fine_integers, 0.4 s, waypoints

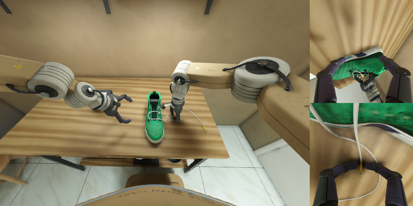R 455 -112 1, 0 0 -100, 97 23 0, 15, tips 0 -16 130, 0 16 131. L 427 129 102, 38 -42 -82, 91 0 42, 87, tips 0 54 146, 0 -49 147. Base. Head 0 48. Camera 105 1 519, 67 0 -75, 0 -100 0
45475,-11159,57,-19504,-24622,45,1518,0,-1609,13003,0,1569,13083,42659,12944,10249,18779,17014,-5,8667,0,5424,14606,0,-4903,14694,0,0,0,-15,8370

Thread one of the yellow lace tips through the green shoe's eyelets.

45498,-11137,26,-19495,-24635,19,1491,0,-1603,13004,0,1568,13113,42670,12926,10248,18782,17015,0,5876,0,4186,14607,0,-3082,14692,3,6,-1,-21,8348
